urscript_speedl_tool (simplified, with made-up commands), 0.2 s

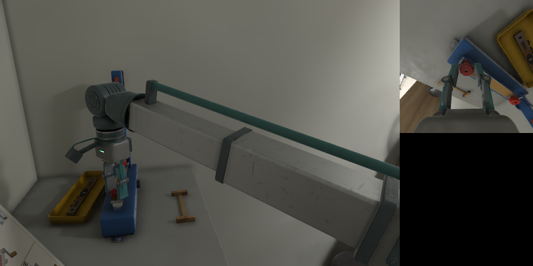R -209 347 633, 0 100 0, -78 0 63, 35. Base. Camera 458, 0 30 95, 100 1 0

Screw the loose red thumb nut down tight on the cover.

speedl(in_tool([0.000, 0.000, 0.000, 0.00, 0.00, -1.94]), a=5)
rq_move(161)
set_base([0.000, 0.000, 0.00])
